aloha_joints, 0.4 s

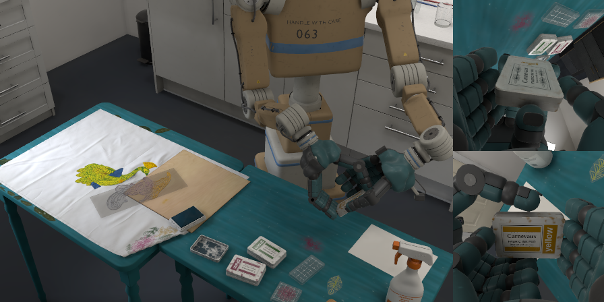R joints 23 -1 97 27 -73 116, 654 -57 171, 60 50 -63, -4 -76 -64, 89, tips 0 -59 180, 43 56 183, 14 56 183, -14 56 183, -43 56 183. L joints 55 5 43 59 -87 166, 658 -46 172, -4 -77 -64, 91 -30 29, 76, tips 0 53 180, 43 -49 183, 14 -49 183, -14 -49 183, -43 -49 183. Torso joints 530. Camera 1686 -539 1147, -79 11 -60, 14 99 -1
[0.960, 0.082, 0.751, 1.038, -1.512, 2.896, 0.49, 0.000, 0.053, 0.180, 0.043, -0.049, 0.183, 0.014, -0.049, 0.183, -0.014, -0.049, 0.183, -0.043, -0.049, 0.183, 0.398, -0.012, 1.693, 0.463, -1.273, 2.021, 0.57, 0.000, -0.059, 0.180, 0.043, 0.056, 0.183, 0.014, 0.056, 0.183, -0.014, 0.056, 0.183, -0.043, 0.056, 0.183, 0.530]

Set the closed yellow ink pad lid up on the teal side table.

[0.954, 0.104, 0.788, 1.051, -1.541, 2.914, 0.49, 0.000, 0.053, 0.180, 0.043, -0.049, 0.183, 0.014, -0.050, 0.183, -0.014, -0.049, 0.183, -0.043, -0.049, 0.183, 0.396, -0.006, 1.694, 0.470, -1.271, 2.020, 0.48, 0.000, -0.034, 0.177, 0.043, 0.045, 0.183, 0.014, 0.044, 0.183, -0.014, 0.044, 0.183, -0.043, 0.045, 0.183, 0.530]
